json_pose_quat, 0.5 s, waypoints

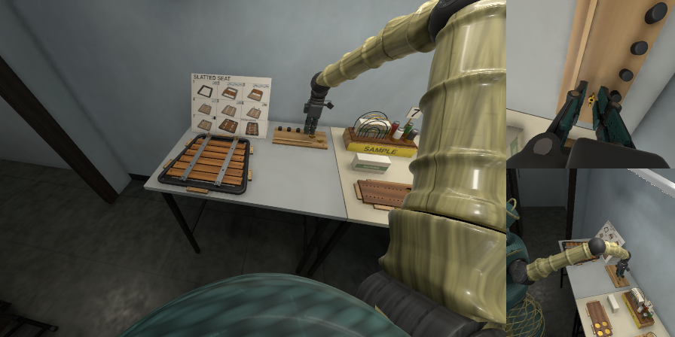R 805 -551 68, 0 0 -100, 88 -47 0, 22. Base. Head -18 45. Camera 128 -27 594, 67 -22 -71, -31 -95 0
{"arm": {"position": [0.805, -0.551, 0.068], "rotation": [0.002, -0.858, -0.513, -0.001], "gripper": 0.022}, "base": [0.000, 0.000, 0.000], "head": [-0.316, 0.785]}

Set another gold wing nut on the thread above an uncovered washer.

{"arm": {"position": [0.802, -0.576, 0.059], "rotation": [0.001, -0.854, -0.521, -0.001]}, "head": [-0.314, 0.785]}
